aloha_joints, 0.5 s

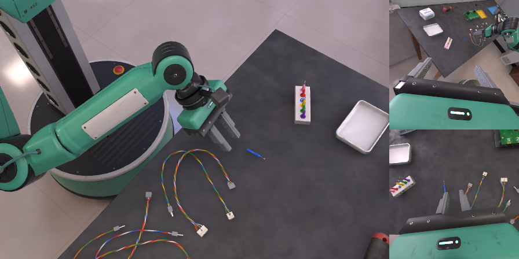R joints 56 18 -56 98 -151 91 50, 689 -41 92, 57 7 -82, 12 -99 0, 26. L joints 32 64 -3 106 -76 80 -14, 569 391 270, 43 -66 -62, -71 -67 23, 110. Torso joints 576. Camera 934 -374 853, -36 35 -87, 77 64 -6
[0.553, 1.124, -0.059, 1.849, -1.330, 1.402, -0.251, 1.00, 0.973, 0.314, -0.970, 1.709, -2.628, 1.591, 0.872, 0.23, 0.576]

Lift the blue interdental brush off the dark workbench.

[0.554, 1.124, -0.060, 1.848, -1.329, 1.403, -0.251, 1.00, 0.993, 0.296, -1.010, 1.658, -2.625, 1.553, 0.890, 0.23, 0.575]
